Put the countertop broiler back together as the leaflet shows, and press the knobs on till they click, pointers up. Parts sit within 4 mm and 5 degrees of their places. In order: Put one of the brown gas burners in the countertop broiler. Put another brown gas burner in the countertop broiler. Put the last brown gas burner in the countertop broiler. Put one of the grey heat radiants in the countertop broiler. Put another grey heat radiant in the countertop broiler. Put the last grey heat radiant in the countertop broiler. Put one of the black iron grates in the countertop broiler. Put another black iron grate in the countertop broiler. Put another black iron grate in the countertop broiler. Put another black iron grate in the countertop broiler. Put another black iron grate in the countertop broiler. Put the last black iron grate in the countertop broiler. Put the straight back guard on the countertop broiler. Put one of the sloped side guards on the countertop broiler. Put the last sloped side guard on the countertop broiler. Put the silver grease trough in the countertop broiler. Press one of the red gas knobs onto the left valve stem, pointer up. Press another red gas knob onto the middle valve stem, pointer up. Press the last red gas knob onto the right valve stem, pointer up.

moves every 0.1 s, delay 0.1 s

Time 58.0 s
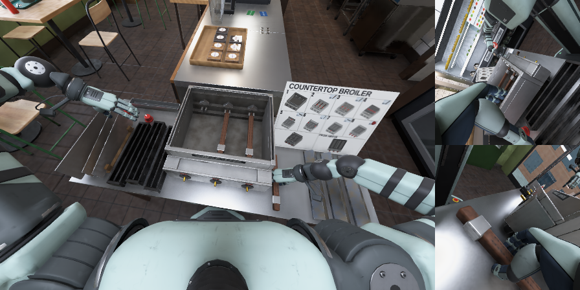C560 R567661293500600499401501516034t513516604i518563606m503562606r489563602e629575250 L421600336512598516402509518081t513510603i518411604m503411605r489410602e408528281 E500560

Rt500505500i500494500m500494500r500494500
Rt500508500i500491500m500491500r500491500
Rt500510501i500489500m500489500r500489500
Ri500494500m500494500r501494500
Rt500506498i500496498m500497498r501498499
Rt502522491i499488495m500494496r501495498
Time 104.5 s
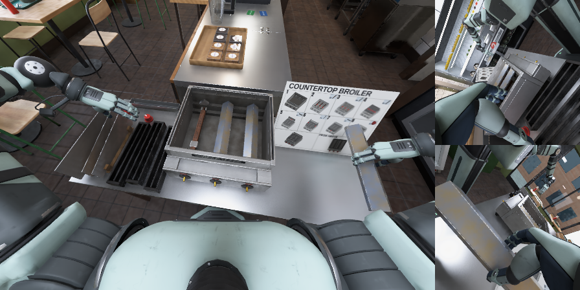C560 R626615299501600500401501516051t513505605i519569606m504569605r492536547e609528262 L421600336512598516402509518081t513510603i518411604m503411605r489410602e408528281 E500560

R449490513e471480513
R448494512500500501500t502541489r500501500e472483513
R448496512e473486512
R449497512e473488511
R449497513500500500500e474490510
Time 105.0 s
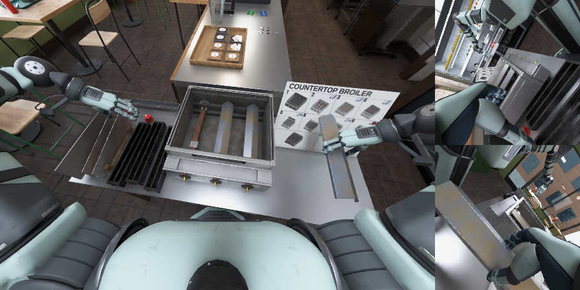C560 R599611307500600500401500516051t513505605i519569606m504569605r492536547e593517269 L421600336512598516402509518081t513510603i518411604m503411605r489410602e408528281 E500560

R449497513e475491509
R449497512e475493508
R450497512e476495508
R449496512e476496508
R449496512e476497508
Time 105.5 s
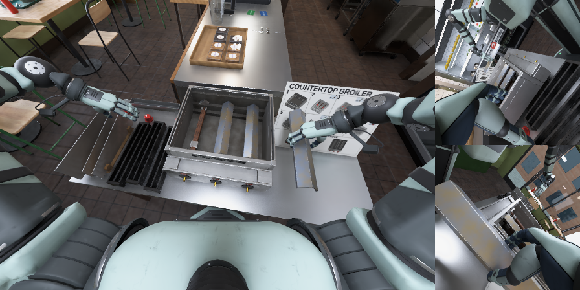C560 R573611314500600499401500516051t512505605i519569606m504569605r492537547e579512274 L421600336512598516402509518081t513510603i518411604m503411605r489410602e408528280 E500560

R450497513e477499509
R450497514500500500500e477501510
R452497516e477503511
R452497519
R454497522
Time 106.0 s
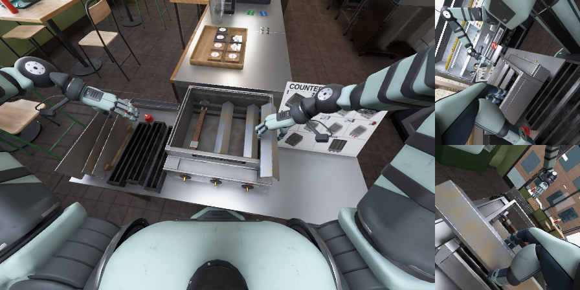C560 R544611323500600499401501516051t512505605i519569606m504569605r492537547e563512279 L421600336512598516402509518081t513510603i518411604m503411605r489410602e408528280 E500560

R454496523
R455497524
R455497524t501541490
R455497524
R455497524
